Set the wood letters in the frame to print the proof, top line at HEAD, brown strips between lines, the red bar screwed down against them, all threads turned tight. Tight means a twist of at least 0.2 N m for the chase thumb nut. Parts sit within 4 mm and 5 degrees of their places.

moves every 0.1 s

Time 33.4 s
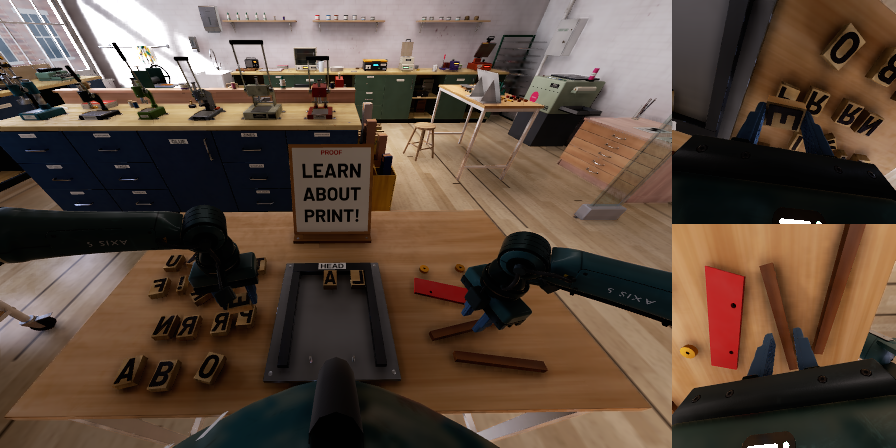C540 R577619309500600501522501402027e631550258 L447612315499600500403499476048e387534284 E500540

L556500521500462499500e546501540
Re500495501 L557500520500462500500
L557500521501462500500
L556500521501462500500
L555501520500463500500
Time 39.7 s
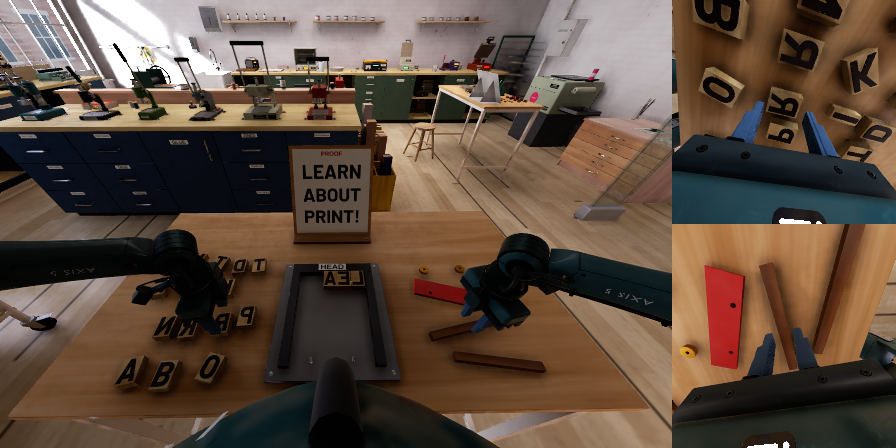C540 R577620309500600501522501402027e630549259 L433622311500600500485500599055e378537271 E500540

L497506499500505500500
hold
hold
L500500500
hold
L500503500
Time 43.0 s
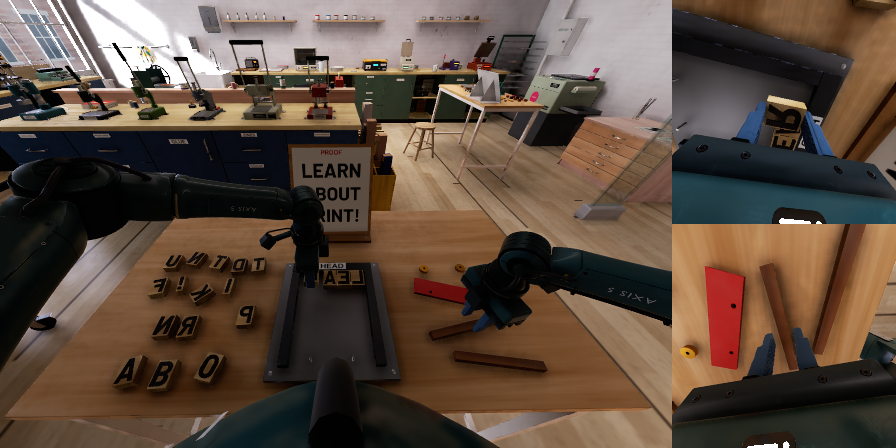C540 R577619309500600501522501402027e630549258 L485615336499600500498500600048e421536305 E500540

L506508504501501499500
L501504501
L500501500500500500500
hold
hold
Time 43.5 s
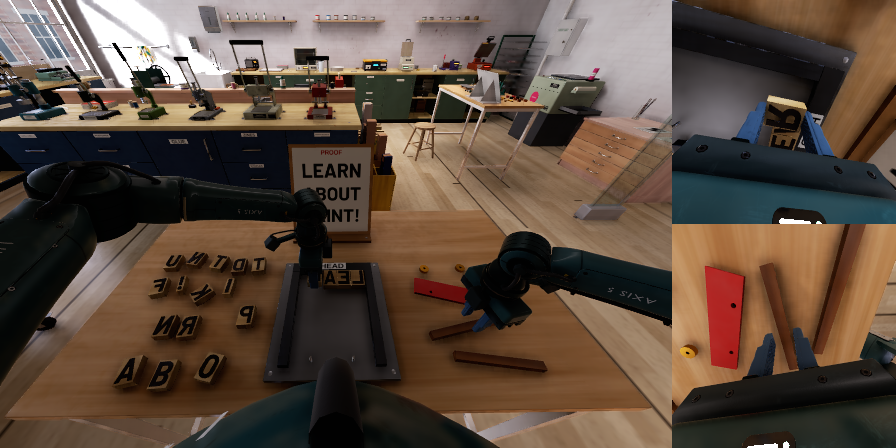C540 R577619309500600501522501402027e630549259 L486617336500600500499500600048e423537306 E500540

L500508500
L500515500
L501515500
L501512501
L504508500
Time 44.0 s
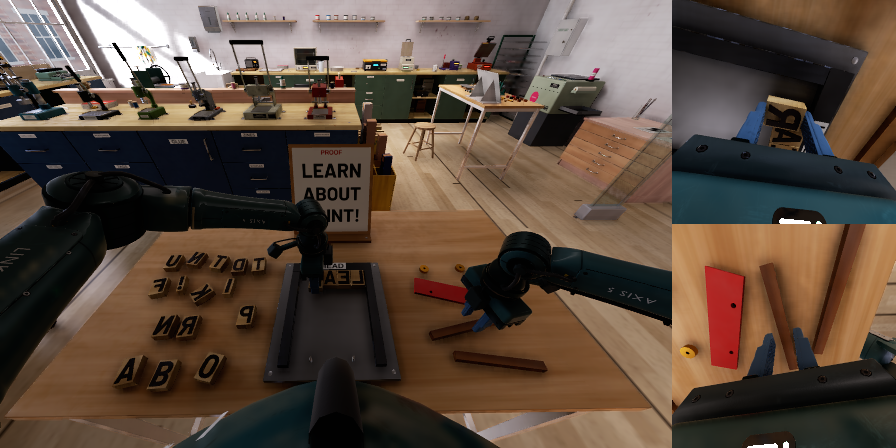C540 R577619309500600501522501402027e631549259 L487623337500600500499500600048e424541306 E500540

L506505500
L504503500
L502503500
L501503500
L500502500500500500510
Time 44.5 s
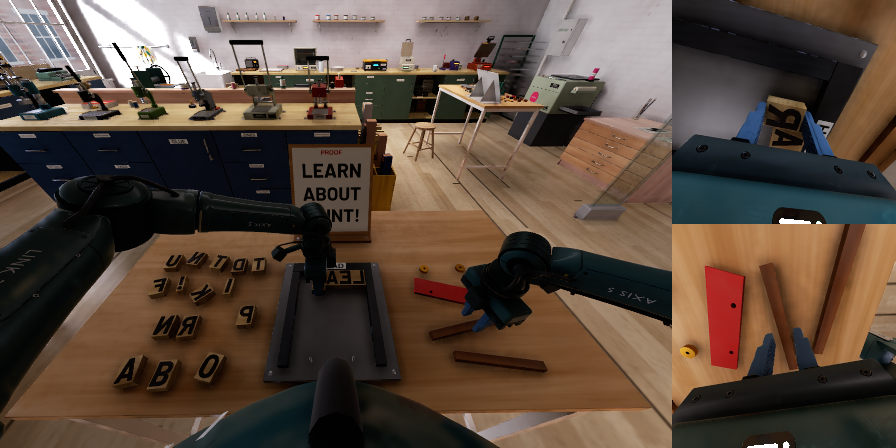C540 R577619309500600501522501402027e631549259 L489625337500600500499500600049e426542306 E500540

L500501500500500500507
L500500500
hold
L500499500
L500495500
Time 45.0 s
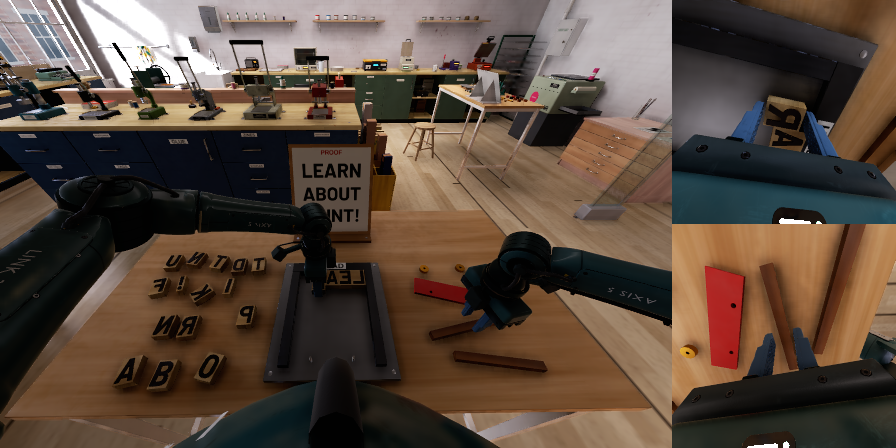C540 R577619309500600501522501402027e630549259 L488625336500600500499500600055e426542306 E500540

L500492501
L500494505
L500499509
L500501509
L500500507
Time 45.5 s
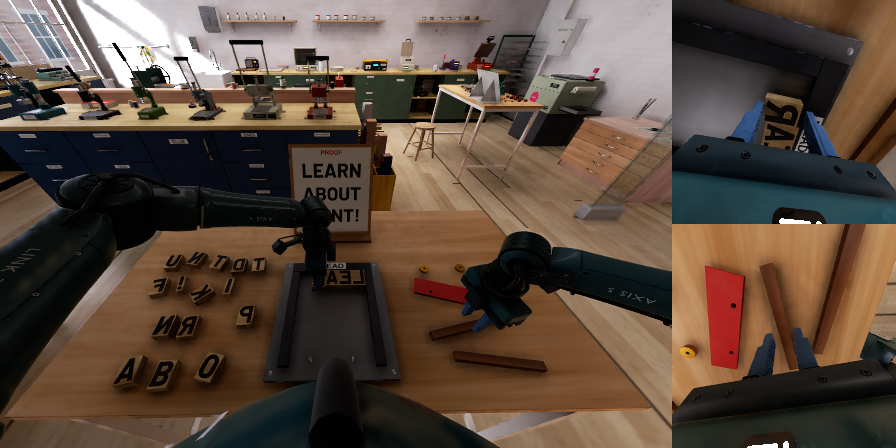C540 R577619309500600501522501402027e630549259 L488623340500600500499500600055e427542306 E500540

L500500505
L500499503
L500495501
L498490501
L490488502
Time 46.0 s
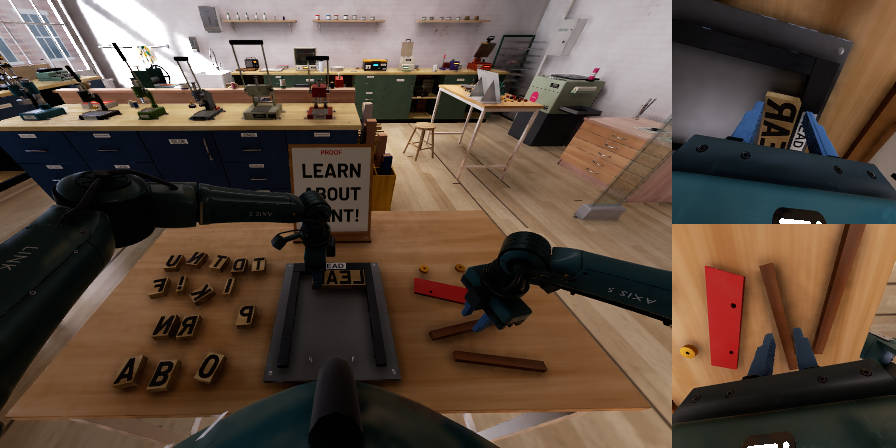C540 R577619309500600501522501402027e630549259 L488620341500600500499500600055e427541307 E500540

L479489504500501500500
L464492507500502500500e472490492
L452495510500503500500
L445497511500504500500
L442499511500504500500
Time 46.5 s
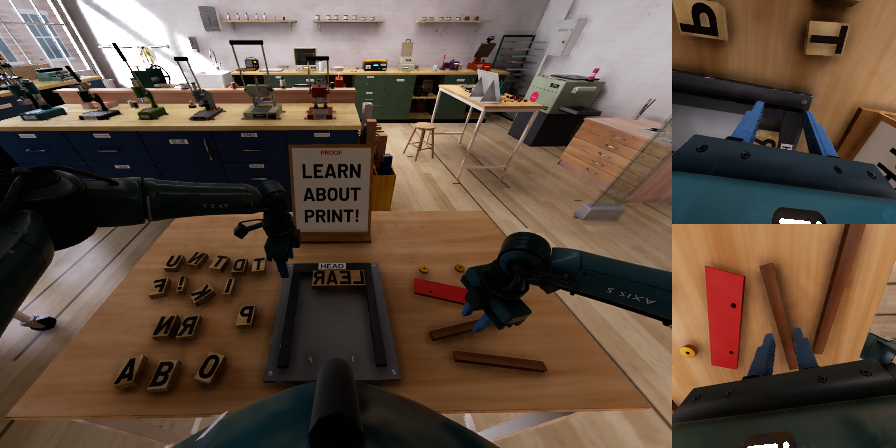C540 R577619309500600501522501402027e630549259 L464617346500600500504500600055e412537301 E500540

L441500512500503500500
L440500512500503500500
L441500512500504500500
L441500512500503500500
L441500512500503501500e483499488
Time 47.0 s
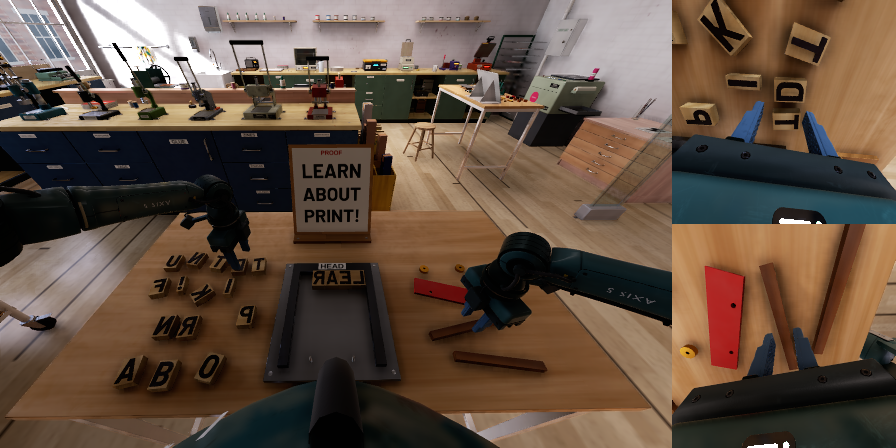C540 R577619309500600501522501402027e631549259 L434617351501600500509500600055e395538291 E500540

L441500512500504501500
L441501513500504500500
L442503512500503500500
L449506510500503500500
L459509508500503501500
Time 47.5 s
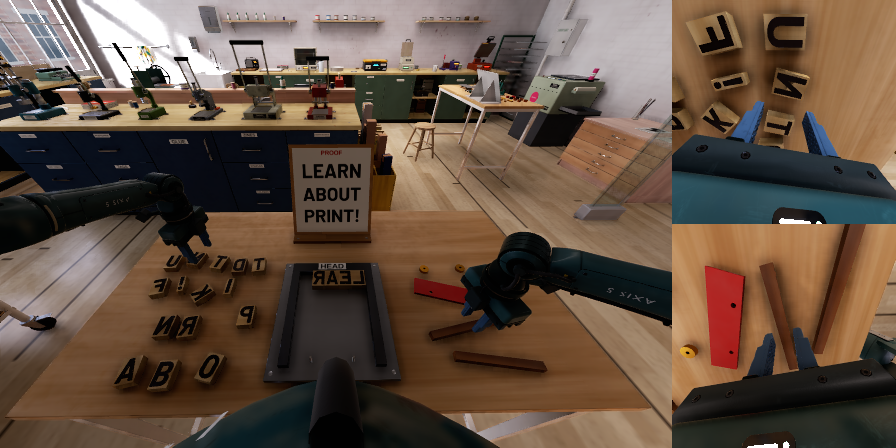C540 R577619309500600501522501402027e631549259 L400619357500600500516500599055e390541287 E500540

L474511505
L488511503
L496507501
hold
hold
hold
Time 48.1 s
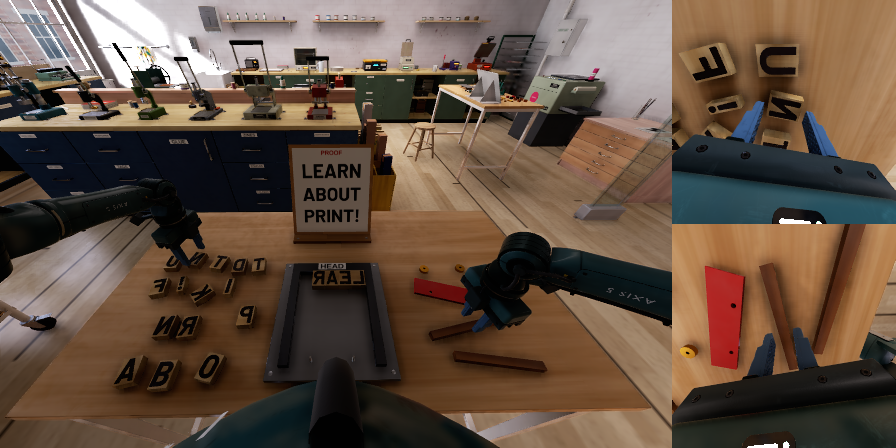C540 R577619309500600501522501402027e630549259 L394622358500600500517500598055e392544288 E500540

hold
L500505501
L500510501
L500512501
L500511500
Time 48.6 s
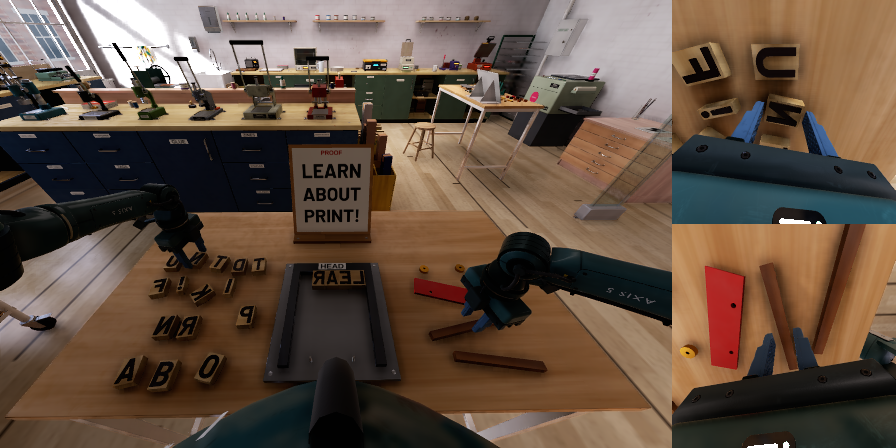C540 R577619309500600501522501402027e630549259 L394626359499600500517500599055e393545288 E500540

L501508500
L500505500500500500488
hold
hold
hold
L500499500
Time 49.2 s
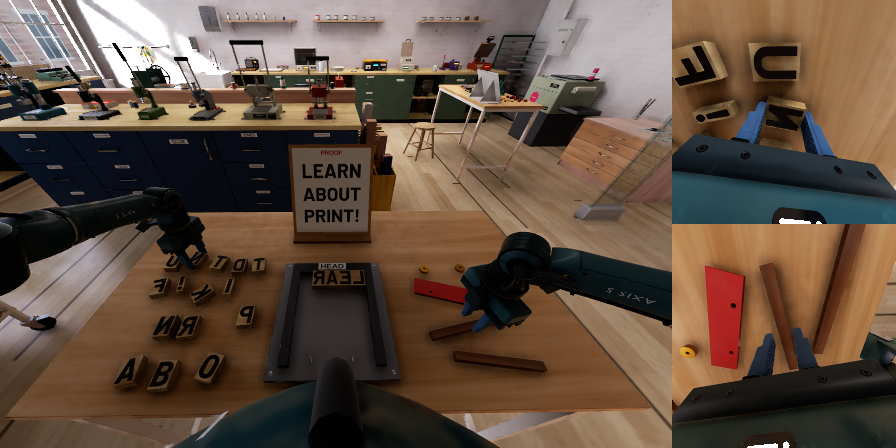C540 R577619309500600501522501402027e630549259 L394628359500600500517500598048e393547289 E500540

L500494500500500500494
L500487500
L501478500
L505471498
L517472495500499500500
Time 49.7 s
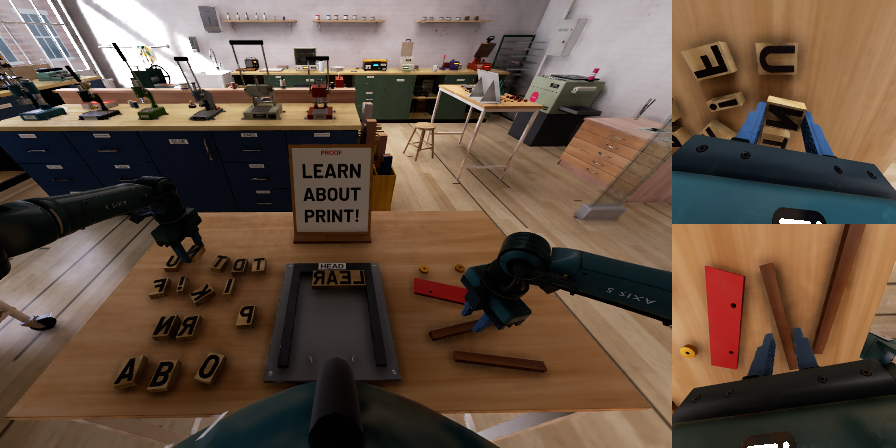C540 R577619309500600501522501402027e631549259 L395619358499600500517500598048e391542287 E500540

L531478491500498500500e494483496
L545486488500497500500e499485498
L553492485499496500500
L557497483499496499500
L557499483500497499500
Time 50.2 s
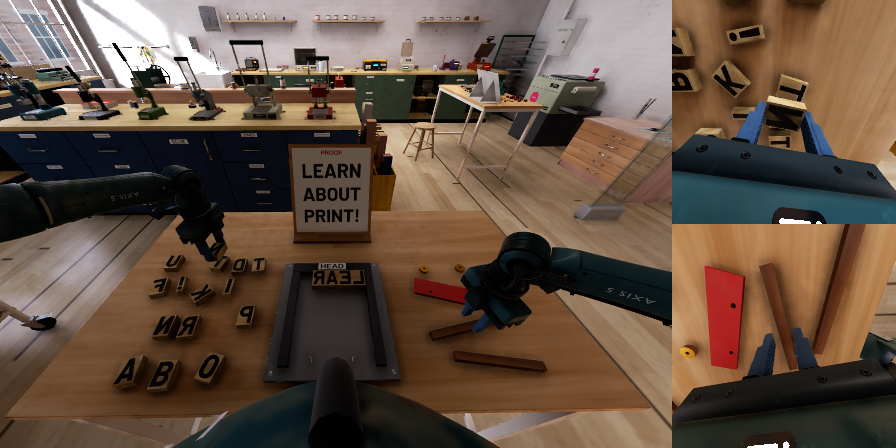C540 R577619309500600501522501402027e630549259 L417612353499600500512500599048e390536287 E500540

L557500484500497500500
L558500484500496500500
L558500484500496499500e520497516
L557500483500496499500e523497517
L557501483500496500500e527499518
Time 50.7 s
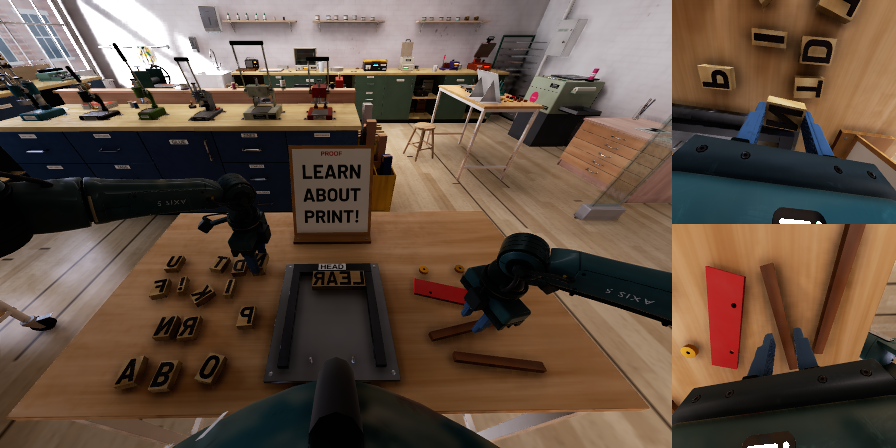C540 R577620309500600501522501402027e630549259 L452613343500600500505500600048e400535295 E500540

L556503484499496500500e532501519
L550506486499497500500e530503516
L540508489500498499500e527503513
L525509493500498499500e518503508
L512509496e509507504
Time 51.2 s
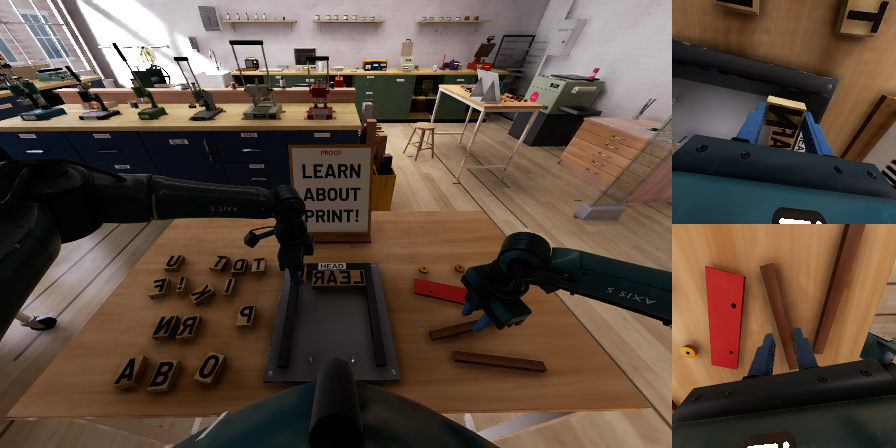C540 R577619309500600501522501402027e630549259 L476615337500600500500500600048e415536303 E500540

L505506499e502506501
L501502500e500502500
Le500500500
hold
L500501500
L500506500501500501500
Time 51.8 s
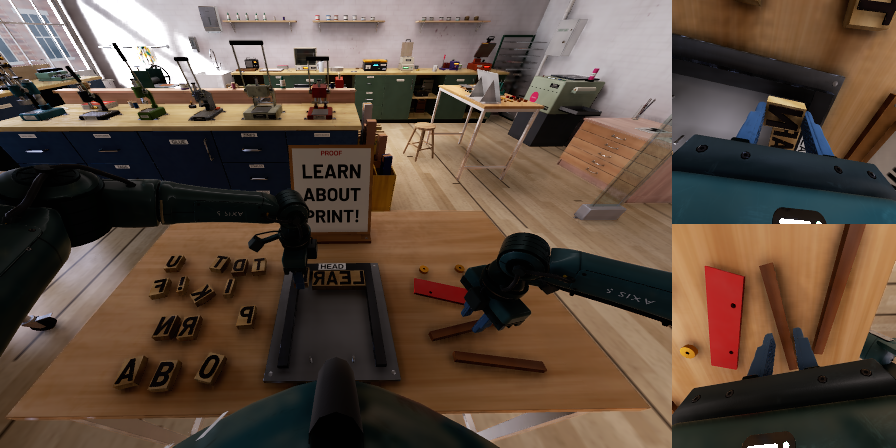C540 R577620309500600501522501402027e630549259 L478617336500600500499500600048e416537303 E500540

L500511500
L501509500
L503504500
L504501500
L504500500
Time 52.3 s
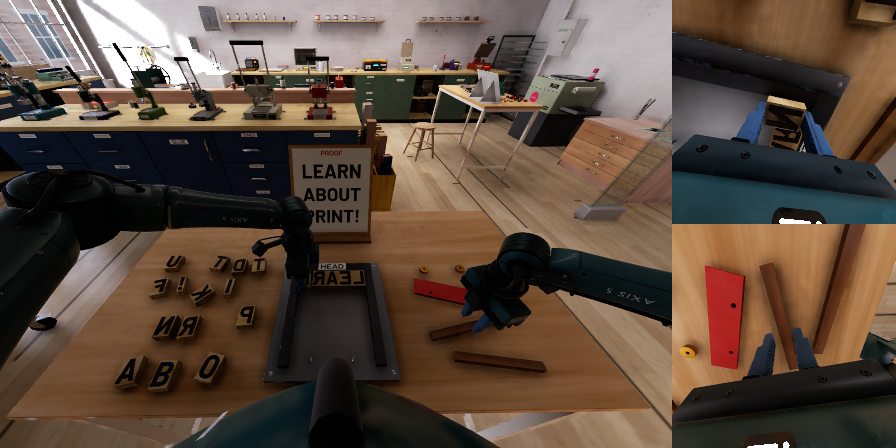C540 R577620309500600501522501402027e630549259 L479621336499600500499500600048e418539304 E500540

L503501500
R500501500 L502502500
R500508500 L501503500
R500516500500499500500 L500505500
R500518501 L500508501
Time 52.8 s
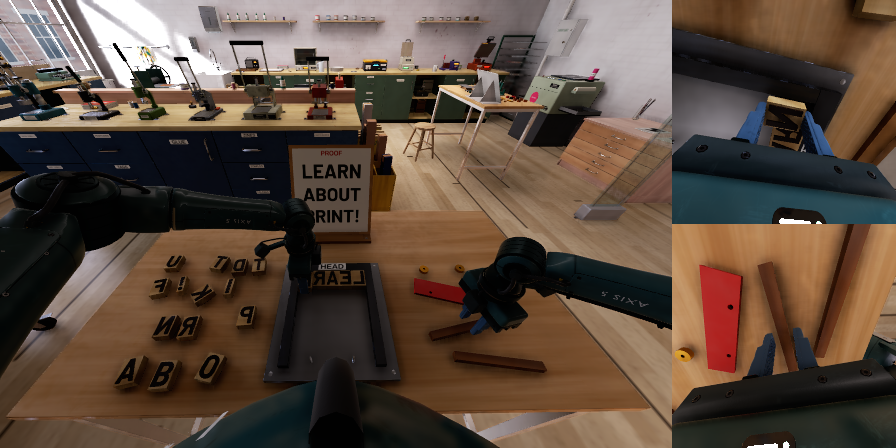C540 R577623309500600501522501403027e630551259 L480622336499600500499500600048e418540304 E500540

R500516501 L500509501
R500512500 L500507500
R500507500500500500484 L500505499500500500510
R500503500 L500502499500500500507
hold
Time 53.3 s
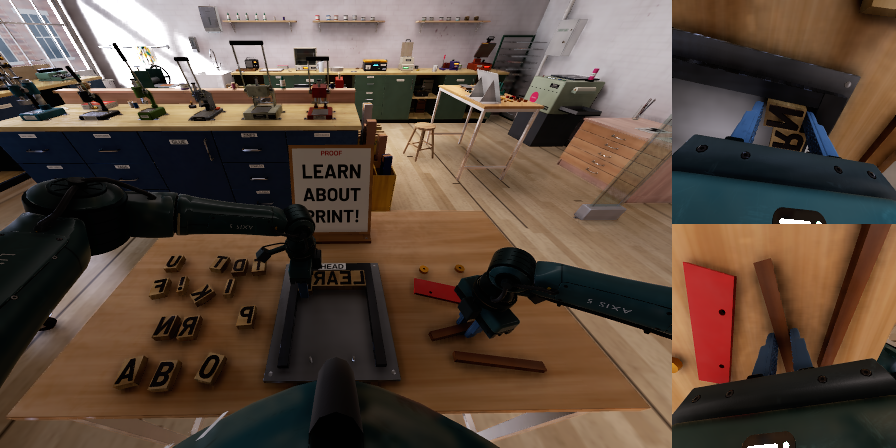C540 R577629310500600501523501403016e629553260 L480626336499600500499500600057e419542304 E500540

hold
hold
R500500500500500500494 L500496501
L500492501
R500499500 L500494505
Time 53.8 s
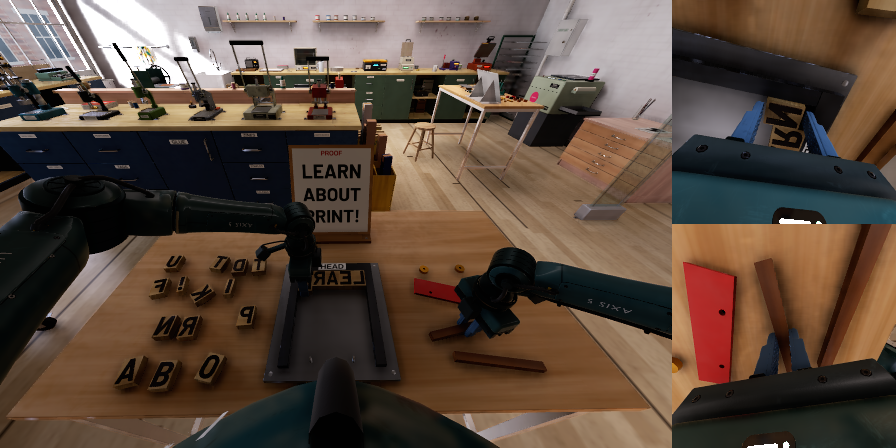C540 R577629310500600501523501403016e629553260 L480624337499600501499499600055e419541304 E500540

R500498500 L500498509
R500497500 L500500509
R500497500 L500500507
R500496500 L500500505
R500495500 L500499503
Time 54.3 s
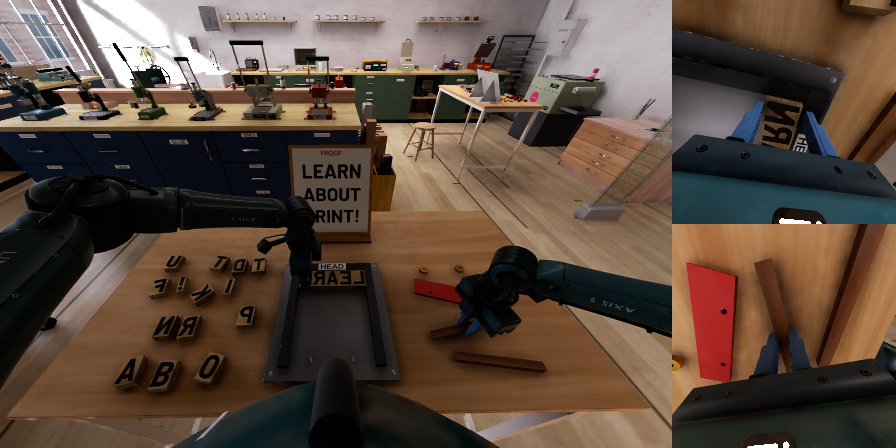C540 R577628309500600501523501403016e630552260 L480623340499600500499500600055e420542305 E500540

R500495500 L500496501
R499492500 L499491500
R496481501 L496489495
R491471503500501500500 L491490489500501500500
R475471506500502500500 L482492480500503500500
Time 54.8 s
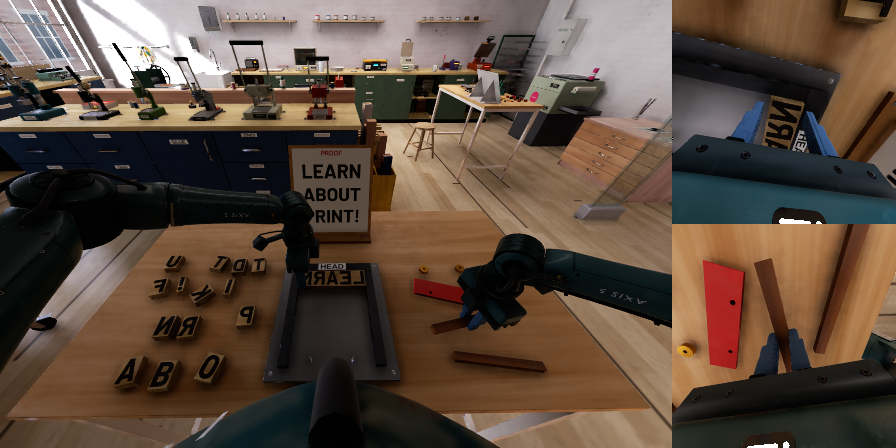C540 R575619310500600501522501402016e630550260 L478619338499600501499499600055e417539304 E500540

R458477510500503501500 L475494471500504500500
R447486514500504501500 L470496464500504500500
R441494515500505501500 L467498460500505500500e462489478
R439498515500505501500 L465500459499505500500
R439500515500505501500 L465500459499505500500
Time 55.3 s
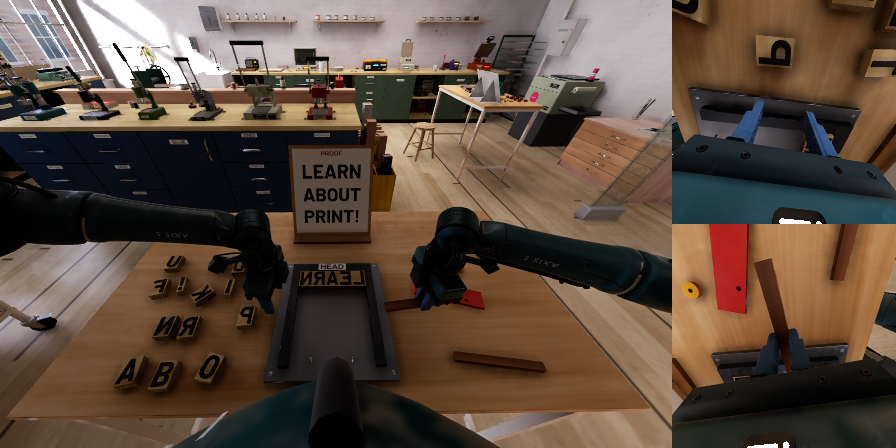C540 R546612317499600501514501401016e614556283 L461617319500600501508499600055e397534293 E500540

R439500515500505502500 L465500458499505500500
R439500515500505502500 L466501459499505500500
R438501515501505501500 L466502459499505501500
R440502515501504501500 L467504461500504501500
R446505513500504502500 L472507466500504500500
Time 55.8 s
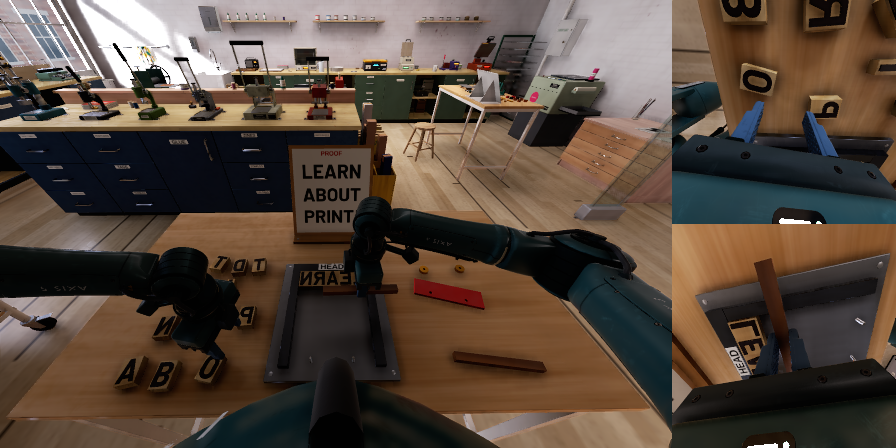C540 R512612325497600501505501400016e585561300 L443618296500600501517499599055e378536271 E500540

R455508511500503502500 L479510473499503500500
R471511507501502501500 L488510484499502500500
R486511504 L494509494e497509490
R496507502e497501501 L498506498
hold
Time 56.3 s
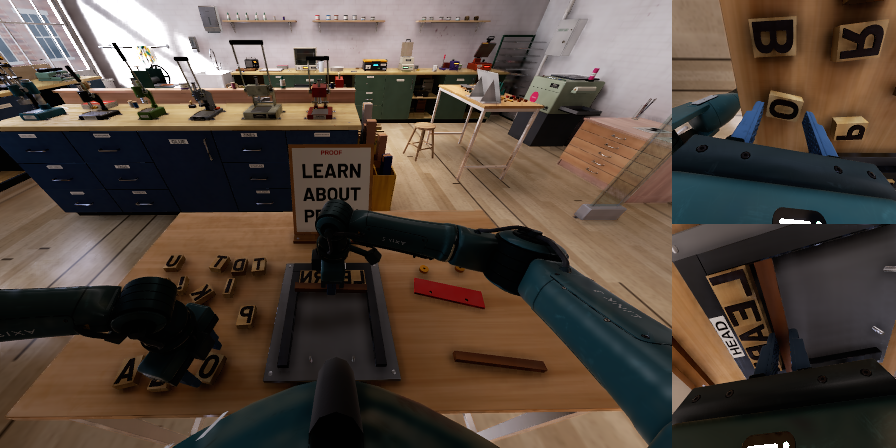C540 R498616328495600501501501400016e572563304 L436622287500600500521500598055e372539261 E500540

hold
R500500500
hold
hold
R500509500499500500500
R501516500499499500500
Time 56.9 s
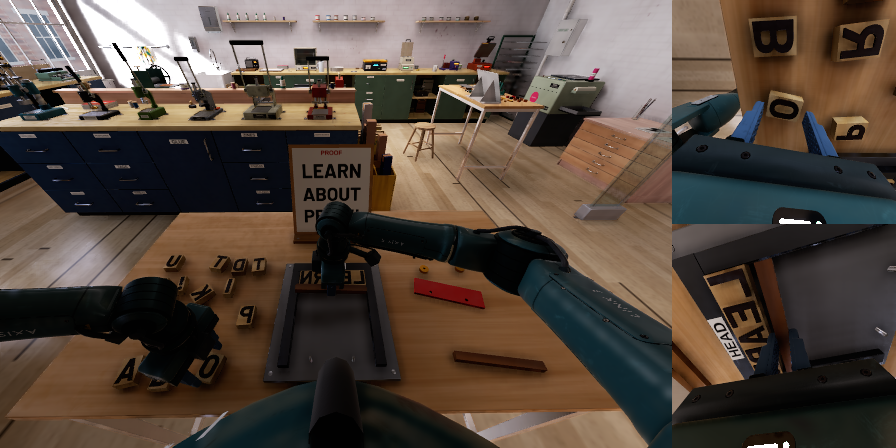C540 R498619329495600500502500400016e571563304 L436622287500600500521500598055e373539261 E500540

R502513499
R503505500 L500501500
R502504500 L500505500
R501505500500500499500 L501510500
R499507500500500497500 L501511500
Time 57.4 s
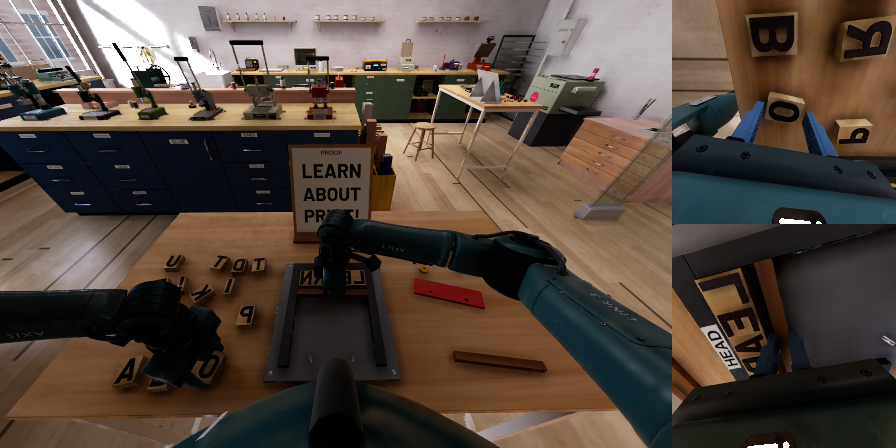C540 R499623329496600500502500400016e572565303 L437625287500600500521500598055e373540262 E500540

R499507500500500497500 L500510500
R499506500500500497500 L500508500
R500505500500500498510 L500505500500500500488
R501503500500500499505 L500502500
hold
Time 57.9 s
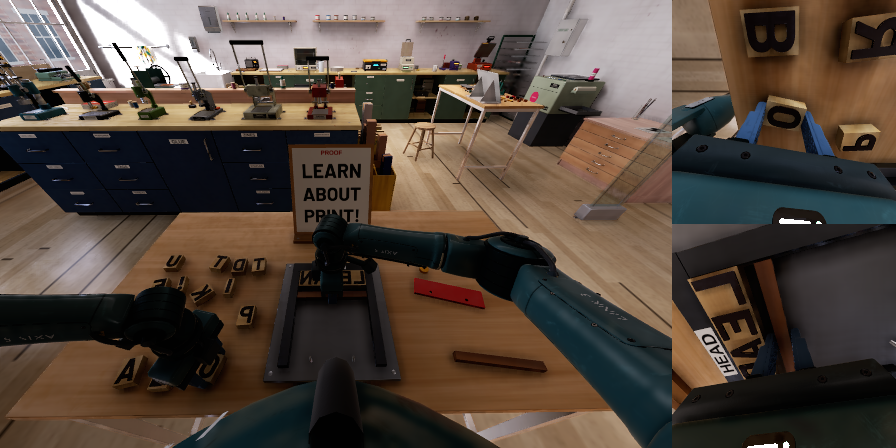C540 R499626329500600500502500400021e569566303 L437628287500600500521500598049e374541263 E500540

L500500500
R500498500
R500493500 L500496500500500500494
R500488500 L500490500
R505486498 L500482500
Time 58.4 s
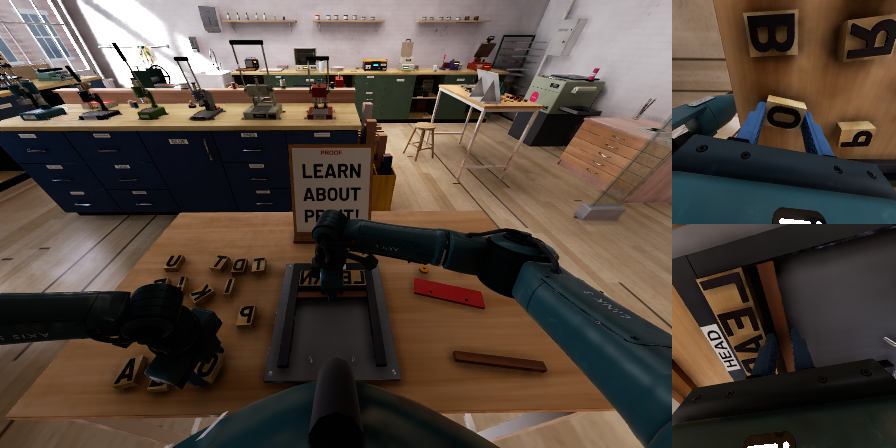C540 R499622328500600500502500400021e569564304 L437625287500600500521500598048e373541262 E500540

R512486495500501500500 L502476501
R525489489 L508475503500499500500
R539493484500502500506 L516477508500498500500
R549496480500503500500 L528483513500497501500e517489535
R554498477 L538488518500496500500
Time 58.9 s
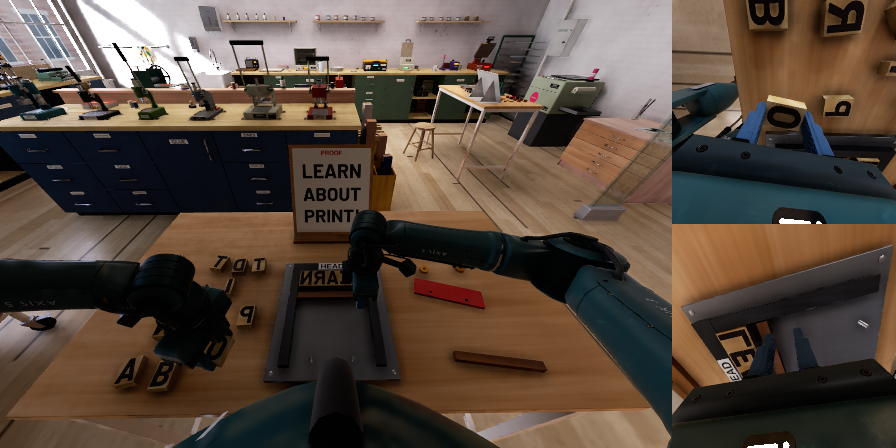C540 R519617320500600501499501400027e587562299 L446614292500600500517500599048e377536269 E500540

R557500476499502500500 L543492521500496500500
R557500476499503500500 L545497520500496500500
R557500476500503500500 L546499521500495500500
R557500476500502500500 L546500521500495499500e543498536
R557500476499502499500 L545500521501495499500e542499530
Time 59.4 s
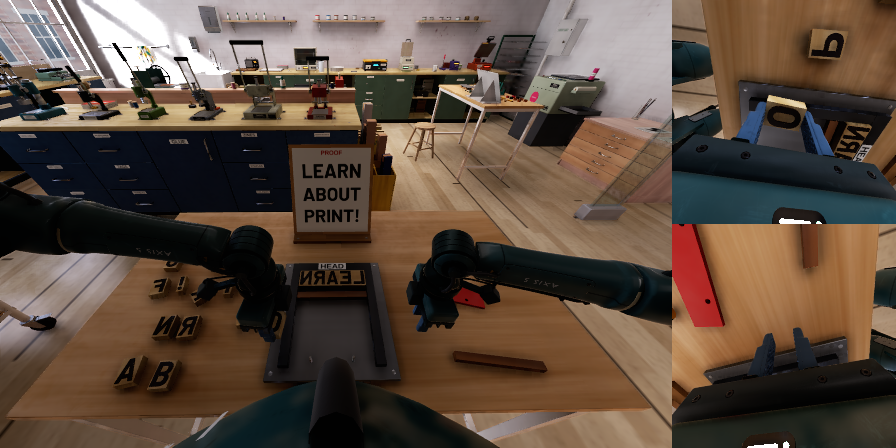C540 R547617308500600501495501400027e617558279 L469612303500600499509501600048e398535293 E500540

R556500476499503499500 L545500522501495500500
R556500476500503500500 L544502521500496500500
R556501476500502500500 L542503520500496499500
R551502478500502500500 L536506516501496499500
R543502482500502500500 L528508513
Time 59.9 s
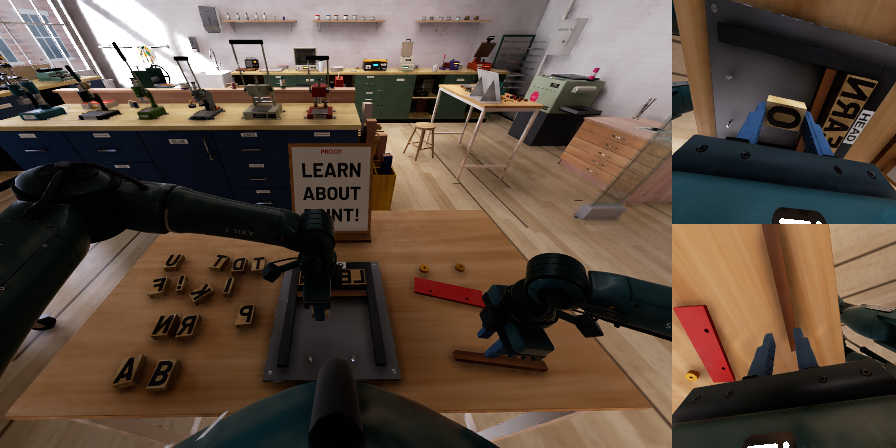C540 R580617295500600501490501401027e634546248 L493613315500600500500500600048e421537305 E500540

R529504488 L516509508500499500500
R516505493 L506508504500499500500
R507503498500501499500 L501506501
L500502500
R501500500
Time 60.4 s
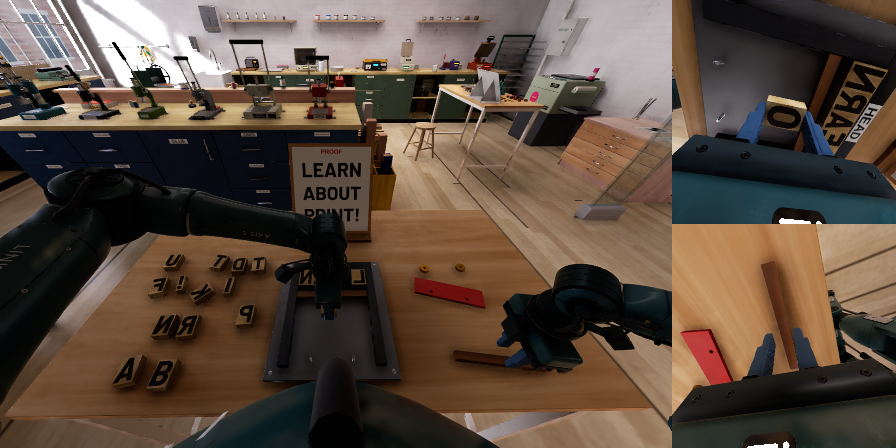C540 R586619292500600501489501401027e636541240 L496616316500600500499500600048e426540306 E500540

hold
L500500500
L500506501500500499500
L501512501
L501515501
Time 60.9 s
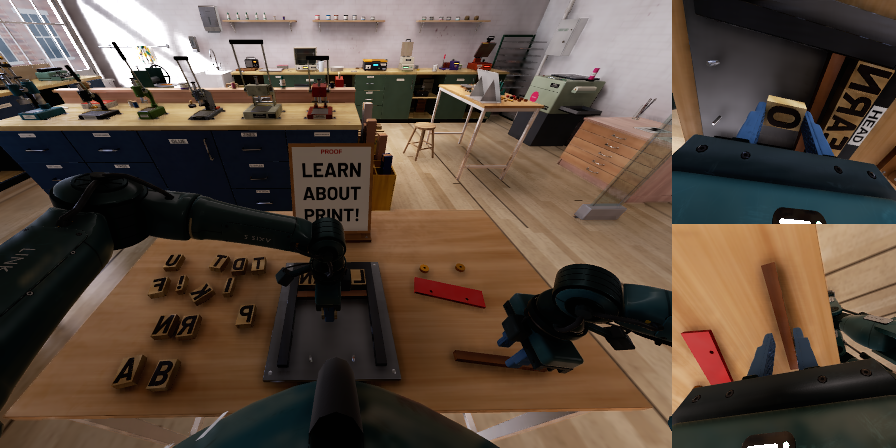C540 R587618292500600501488501401027e636541239 L497620317500600500499500600048e426541306 E500540

L501514500
L500510500
L500507500
L500504500
L500503500500500500510
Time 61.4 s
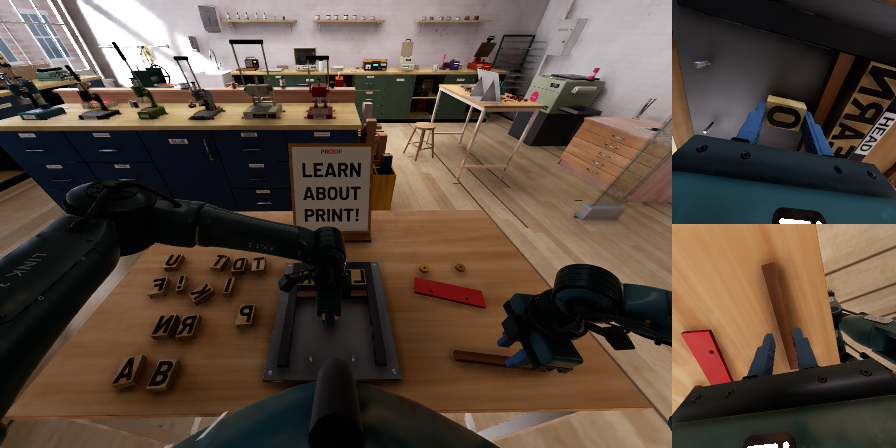C540 R586618292500600501488501401027e636541239 L497624317500600500499500600048e427544306 E500540

L500501500500500500507
L500500500
hold
L500499500
L500496500
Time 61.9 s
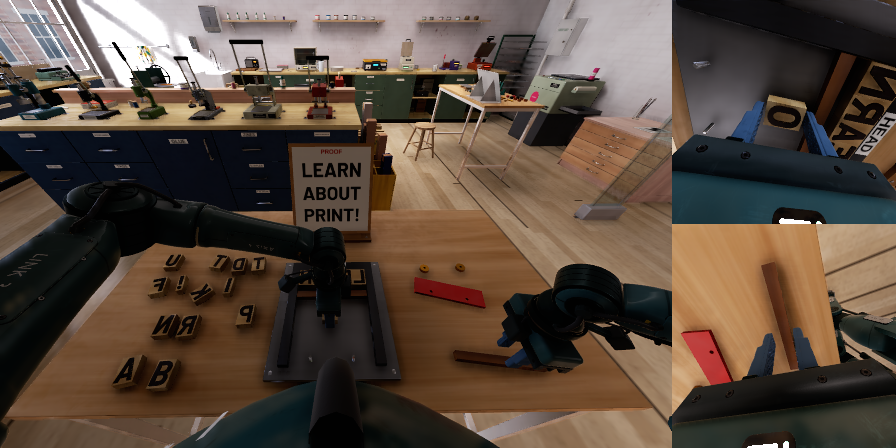C540 R586618292500600501489501401027e636541239 L497624317500600500499500600055e427545306 E500540

L500493501
L500495505
L500498510
L500500512
L500501512
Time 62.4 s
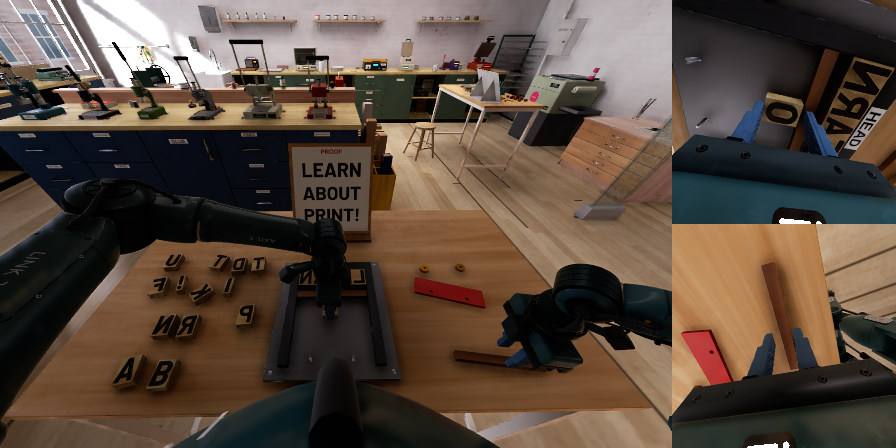C540 R586618292500600501489501401027e636541239 L497622321500600500499500600055e427544306 E500540

L500500511
L500500509
L500500506
L500499504
L500495502
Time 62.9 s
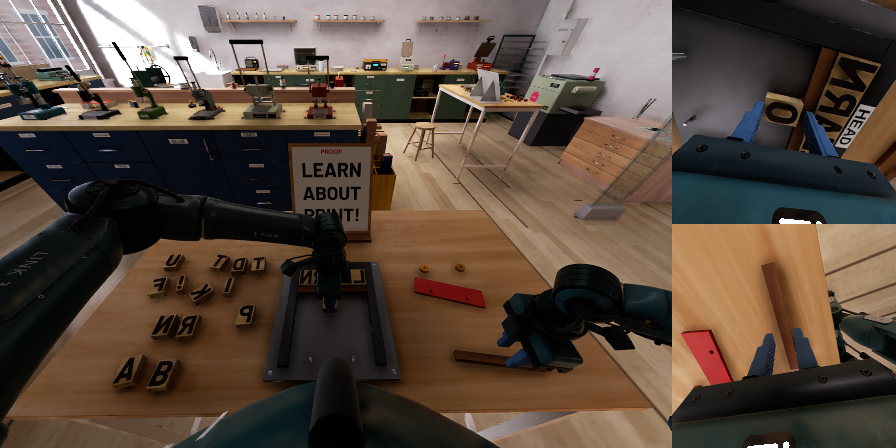C540 R586618292500600501489501401027e636541239 L497622325500600500499500600055e428544307 E500540

L498491500e498491500
L489489496500499500500
L479490492
L465493487500498500500
L454495483500497500500
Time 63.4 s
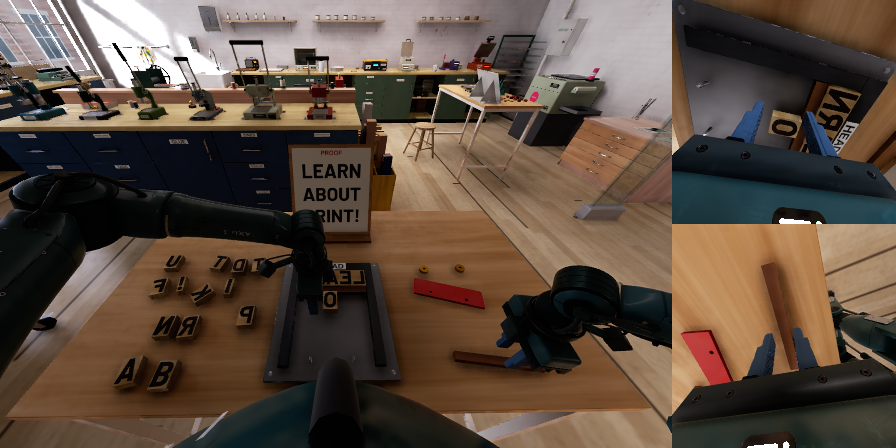C540 R586620292500600501488501401027e636542240 L485618320501600500496500600055e418540304 E500540

L448497480500497500500
L445499479500497500500
L445500478499496501500
L445500479499496501500e453494463
L445500479500497500500e454496456
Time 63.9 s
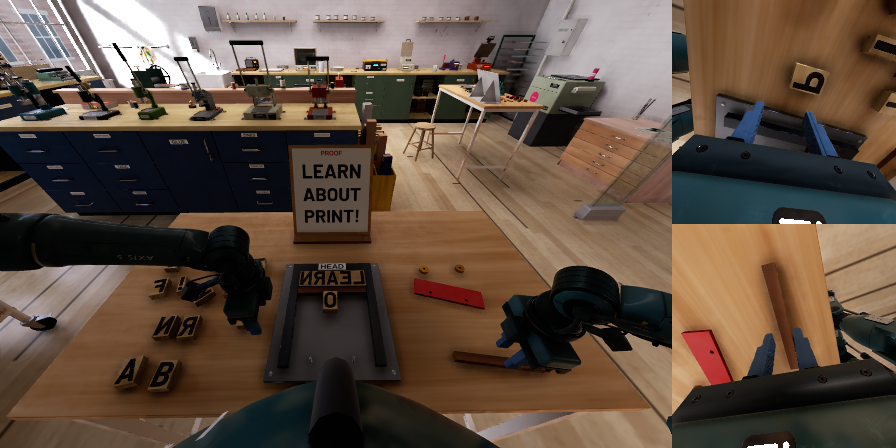C540 R586620292500600501488501401027e636542240 L454618308501600500490500599055e390538287 E500540

L444501479500497500500e456499450
L444501479499497501500e461500445
L445500479499497501500e466501441
L445500479500496501500e472503436
L444500480500496501500
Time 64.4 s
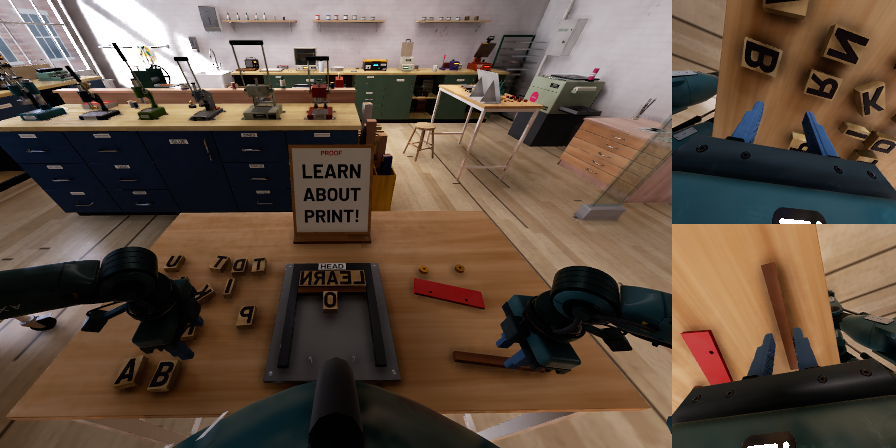C540 R586620292500600501488501401027e636542240 L424617296500600500483500599055e370538254 E500540

L444501479500497501500
L446503480500497500500
L452506482500497500500
L461508485499497501500e502506462
L475509491e501504480
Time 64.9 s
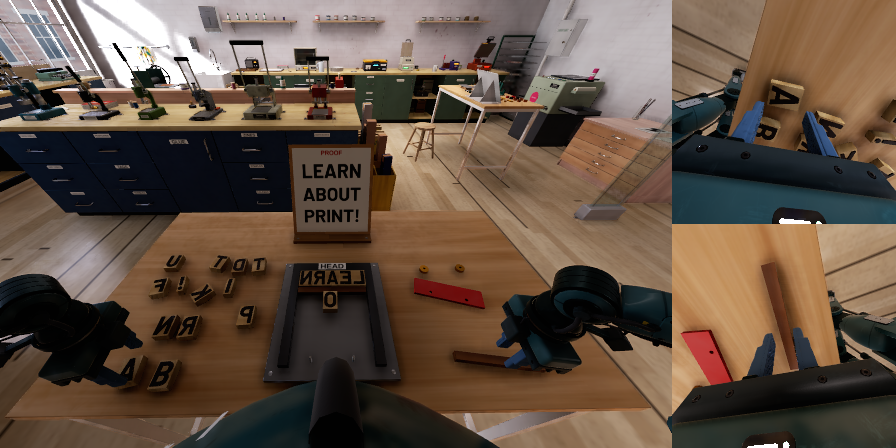C540 R586619292500600501488501401027e636541240 L398620286500600500478500598055e367541224 E500540

L488510496
L495506498
L499502500
hold
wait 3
L501500500
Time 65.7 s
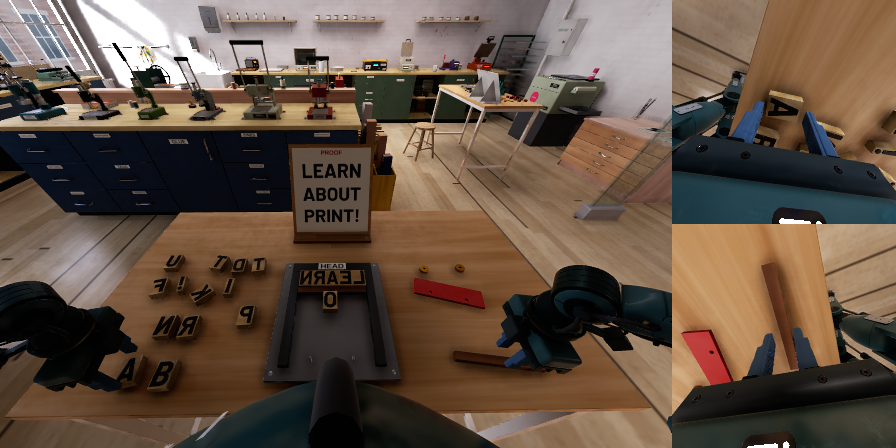C540 R586619292500600501488501401027e636542240 L396622285500600500478500598055e367541222 E500540

hold
hold
hold
L500505500
L500510500
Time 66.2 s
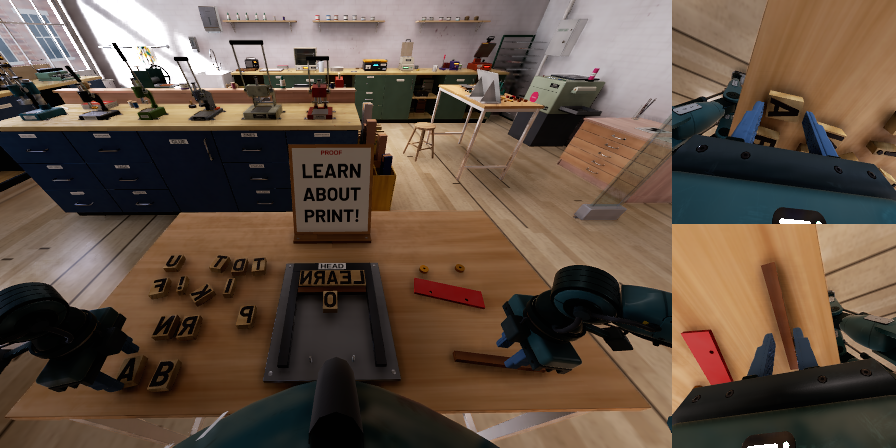C540 R586619292500600501489501401027e636542240 L397624285500600500478500598055e367541223 E500540

L500512500
L500511500
L500508500
L500505500500500500488
hold
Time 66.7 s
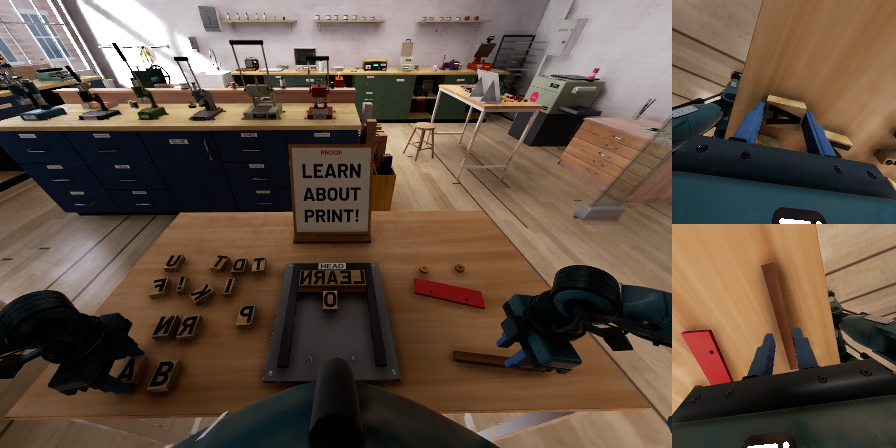C540 R586619292500600501489501401027e636542240 L397628285500600500478500598049e367540225 E500540

hold
hold
L500499500
L500493500500500500494
L501485500
L503476500
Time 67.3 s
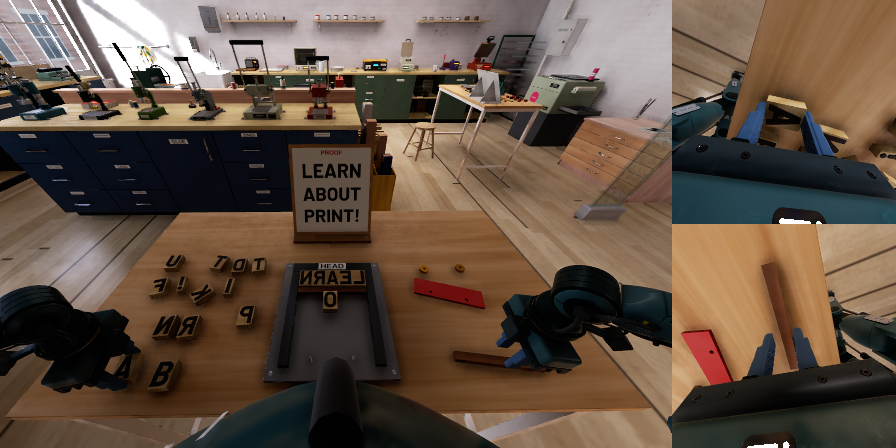C540 R586619292500600501488501401027e636542240 L397624285500600500478500598048e367540224 E500540

L508470502
L523472507500501500500
L539479511500502500500
L552488515500503500500
L559494517500503500500
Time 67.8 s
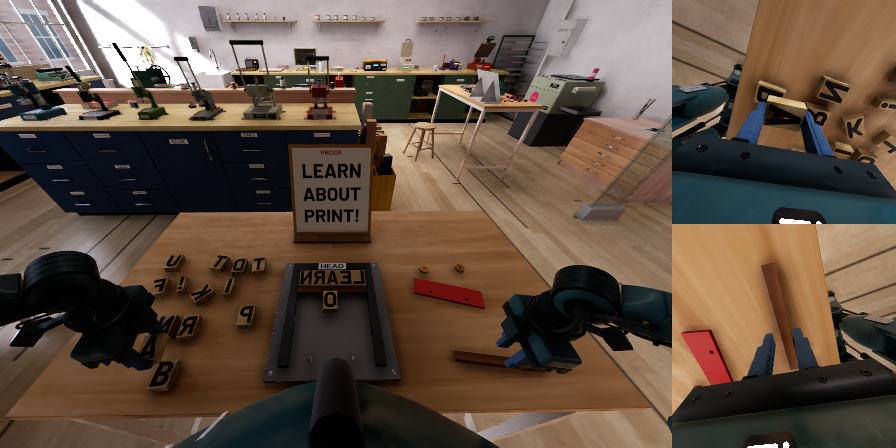C540 R586619292500600501488501401027e636542240 L416612291499600500481500598048e367539235 E500540

Re500500499 L561498517500503500500e513490573
L561500517500503499500e521488574
L560500518500503499500
L561500517500503499500
L562500518500503499500
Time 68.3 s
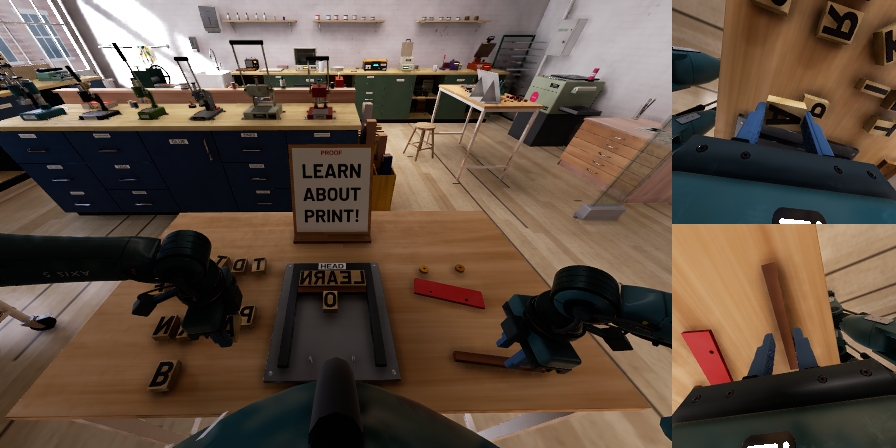C540 R586619292501600501489501401027e636542240 L450612301500600500487500599048e380535275 E500540

L562500517500503500500e549500556
L561500518501503500500e554498549
L561499518501503499500
L561499517500503499500
L561501517500504499500
